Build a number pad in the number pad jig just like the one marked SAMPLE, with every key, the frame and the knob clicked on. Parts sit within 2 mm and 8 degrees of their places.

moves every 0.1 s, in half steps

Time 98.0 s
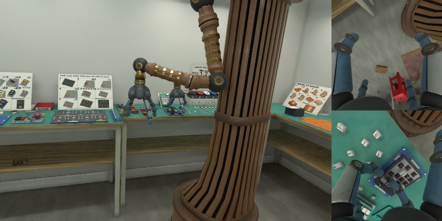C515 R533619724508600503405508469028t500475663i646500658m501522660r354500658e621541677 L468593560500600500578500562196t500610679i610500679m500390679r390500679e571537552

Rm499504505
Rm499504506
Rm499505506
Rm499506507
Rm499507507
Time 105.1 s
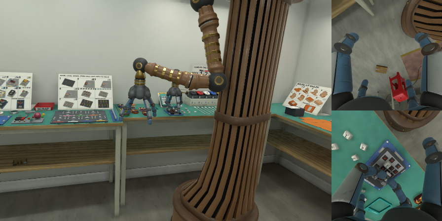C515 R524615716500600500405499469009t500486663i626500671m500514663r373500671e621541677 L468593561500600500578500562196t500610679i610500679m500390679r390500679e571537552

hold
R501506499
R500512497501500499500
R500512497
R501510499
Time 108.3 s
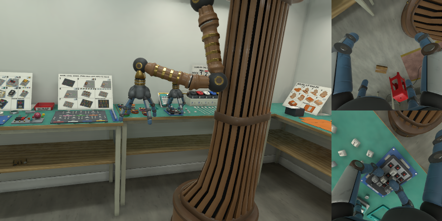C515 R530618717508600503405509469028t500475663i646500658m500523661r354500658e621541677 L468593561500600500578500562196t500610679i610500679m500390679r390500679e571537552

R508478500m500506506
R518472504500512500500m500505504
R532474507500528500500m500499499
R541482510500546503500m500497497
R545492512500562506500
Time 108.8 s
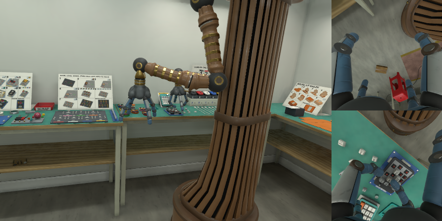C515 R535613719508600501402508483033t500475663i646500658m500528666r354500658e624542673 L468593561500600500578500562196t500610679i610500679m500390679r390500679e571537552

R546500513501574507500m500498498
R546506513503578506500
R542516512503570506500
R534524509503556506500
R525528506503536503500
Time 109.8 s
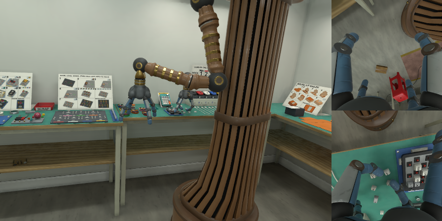C515 R549620723501600500420500560030t500475663i646500658m500525663r354500658e632544661 L468593561500600500578500562196t500610679i610500679m500390679r390500679e571537552

hold
hold
hold
R503514500
R503526500500498500500
R503520500
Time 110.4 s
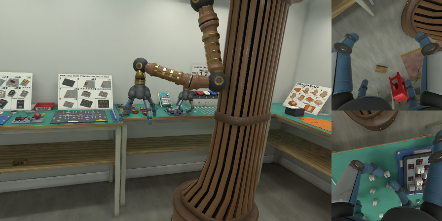C515 R549623723501600500419501559030t500475663i646500658m500525663r354500658e632544662 L468593561500600500578500562196t500610679i610500679m500390679r390500679e571537552

R503510500
R503504500
hold
hold
Rt500503500m500497500
Rt500505500m500494500
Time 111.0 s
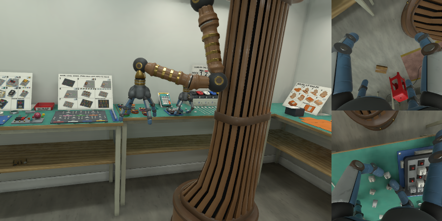C515 R549625723501600500419500559030t500476663i646500658m500525663r354500658e632544662 L468593561500600500578500562196t500610679i610500679m500390679r390500679e571537552

Rt500505500
Rt500505500m500494500
Rt500505500m500494500
Rt500505500m500494500
Rt500505500m500494499
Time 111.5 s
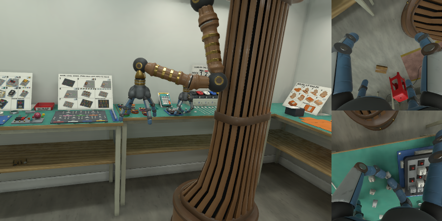C515 R549625723501600500419500559011t500485663i646500658m500515664r354500658e632544662 L468593561500600500578500562196t500610679i610500679m500390679r390500679e571537552

Rt500505500m500494499
Rt500501499m500498499
Rt500502497i498500501m500495496r503500502
Rt500503496i495500504r507500506
Rt500504497i492500506m500494496r508500506
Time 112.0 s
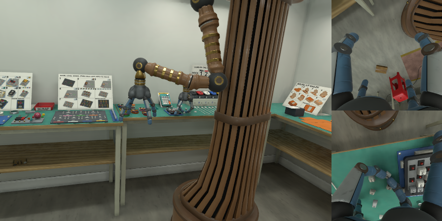C515 R549625723501600500419500559009t500485663i643500660m500514664r358500661e632544662 L468593561500600500578500562196t500610679i610500679m500390679r390500679e571537552

Ri492500506r508500506
Ri492500506r508500506
Ri492500505r508500505
Ri493500505r507500505
Ri494500504r507500504
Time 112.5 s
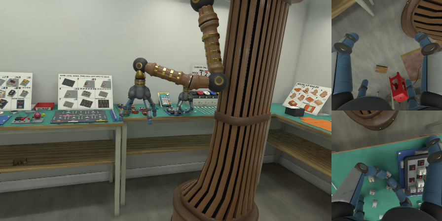C515 R549625723501600500419500559009t500485663i631500669m500514664r370500669e632544662 L468593561500600500578500562196t500610679i610500679m500390679r390500679e571537552

R501498499
R501490499i496500502
R501478499499500501500
R494460497499504501500
R483448494500514500500
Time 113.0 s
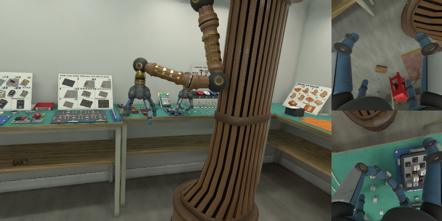C515 R548618722500600500421500561009t500485663i626500671m500514664r374500671e632544661 L468593561500600500578500562196t500610679i610500679m500390679r390500679e571537552

R463444488500530500500
R444448482500546500500
R425466478500556500500
R417488475500558500500
R423506475499548501500
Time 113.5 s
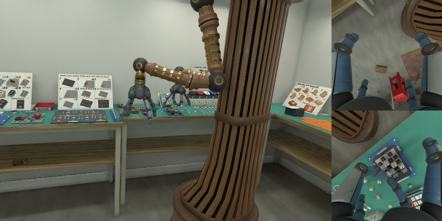C515 R529609717501600501457500590009t500485663i626500671m500514664r374500671e624542672 L468593561500600500578500562196t500610679i610500679m500390679r390500679e571537552

R435518479499534501500
R455526485500518503500
R475526491
R492516494
hold
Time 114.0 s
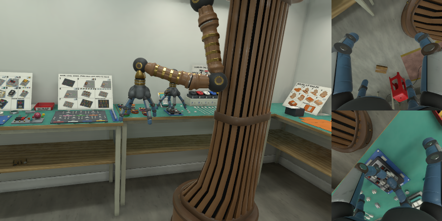C515 R520615714501600501469500595009t500485663i626500671m500514664r374500671e617540678 L468593561500600500578500562196t500610679i610500679m500390679r390500679e571536552

R503500500499500501500
hold
hold
hold
hold
R504504499
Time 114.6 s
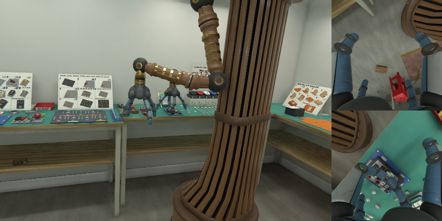C515 R520615714500600500469500595009t500485663i626500671m500514664r374500671e617540678 L468593561500600500578500562196t500610679i610500679m500390679r390500679e571537552

R506510500500498500500
R504512501
R503510500
R503506500
R503504500
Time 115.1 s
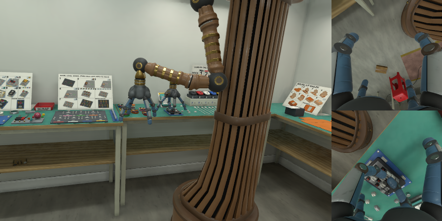C515 R520618714500600500468500595009t500485663i626500671m500514664r374500671e617540678 L468593561500600500578500562196t500610679i610500679m500390679r390500679e571537552

hold
hold
Rt500503498m499496497
Rt500501499m500499499
R501498499499500501500t500499500m500501500
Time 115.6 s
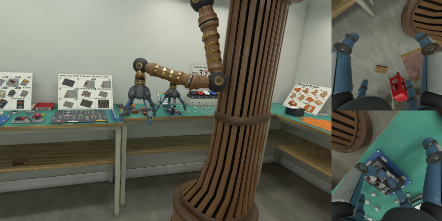C515 R520618714500600500468500595009t500485664i626500671m500514663r374500671e617540678 L468593561500600500578500562196t500610679i610500679m500390679r390500679e571537552

R503494497t500498500m500502500
R504490493497500500500t500497500m500503500
R507486485493500498500t500493500i510500494m500507500r491500494
R510488476489500497500t500492500i512500492m500510500r486500491
R510494470487500496500i513500492m500508500r484500489
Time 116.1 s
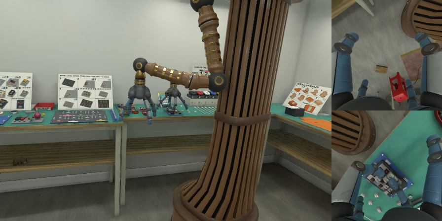C515 R521616710501600494468507594025t500477664i635500666m500522663r364500665e618540677 L468593561500600500578500562196t500610679i610500679m500390679r390500679e571537552

R507500482492500497500t500497499i510500492r489500492
R503504494i508500494r493500495
R503508500499500499500i504500496
R503510500i505500496
R501510499r499500499e500498508
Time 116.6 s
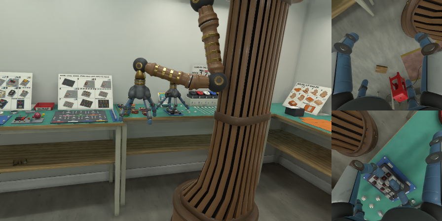C515 R521618708503600491468510594029t500476663i644500660m500524662r356500660e617540678 L468593561500600500578500562196t500610679i610500679m500390679r390500679e571537552

R501510499i504500496
R504510499i501500499
R504512496m500503503
hold
R504508496m500505505
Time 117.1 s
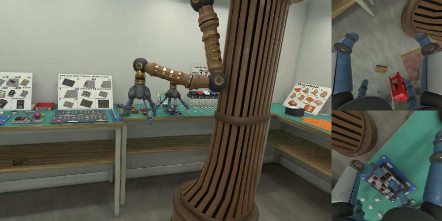C515 R521619709502600492468509594027t500476663i646500658m499522660r355500659e617540679 L468593561500600500578500562196t500610679i610500679m500390679r390500679e571536552

hold
Rm501506506
R504506496m501506507
R504492496m501507507
R507478502499498499500m501507507
R521472527499494499500m501506505
R538470553500486500500m500500499
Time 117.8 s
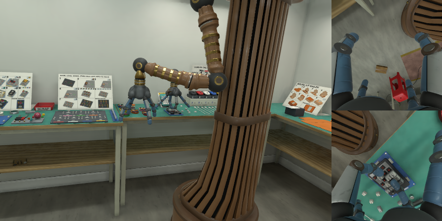C515 R523615711503600491466509594034t500476663i646500658m500529667r355500659e618540679 L468593561500600500578500562196t500610679i610500679m500390679r390500679e571537552

R553478574501464501500m500497497
R560488587504440501500m500496496
R558494586506430503500
R554498578504428504500
R553500577504428504500
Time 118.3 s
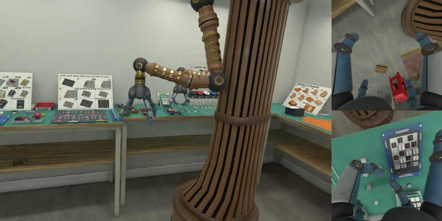C515 R539612735503600496418504557030t500475663i646500658m500525663r355500659e624541679 L468593561500600500578500562196t500610679i610500679m500390679r390500679e571537552

R554502578504430504500
R556506580503434503500
R554518578503444503500
R550530571503460503500
R538538553501480501500
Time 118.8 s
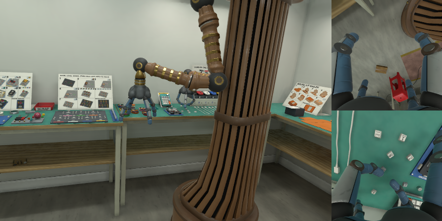C515 R554617756500600499400501509030t500475663i646500658m500525663r355500659e627541683 L468593561500600500578500562196t500610679i610500679m500390679r390500679e571537552

R524534533501494501500
R511520514
hold
hold
R501498499
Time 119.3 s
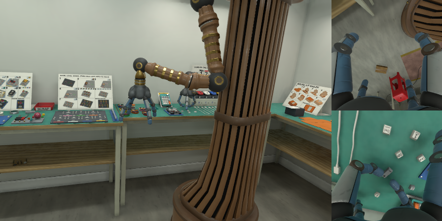C515 R556621759500600499400500508030t500475663i646500658m500525663r355500659e628540685 L468593561500600500578500562196t500610679i610500679m500390679r390500679e571536552

hold
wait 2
R501508499501500499500
R504518499501498499500
R504516499
R503510500
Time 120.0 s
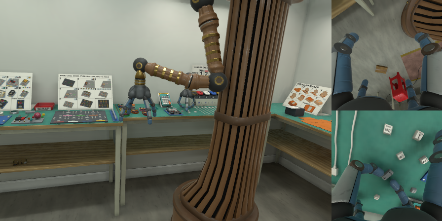C515 R556624759501600500400501507030t500475663i646500658m500525663r355500659e627540685 L468593561500600500578500562196t500610679i610500679m500390679r390500679e571537552

hold
hold
hold
Rt500504501m500495500
hold
Rt500505500m500495500
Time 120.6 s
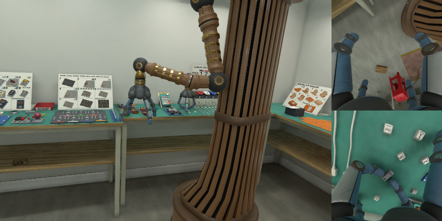C515 R556624759501600500400501507024t500478663i646500658m500522663r355500659e627540685 L468593561500600500578500562196t500610679i610500679m500390679r390500679e571536552

Rt500506500m500494500
Rt500506500m500495500
Rt500505500m500494500
Rt500506499m500494499
Rt500505500m500494500
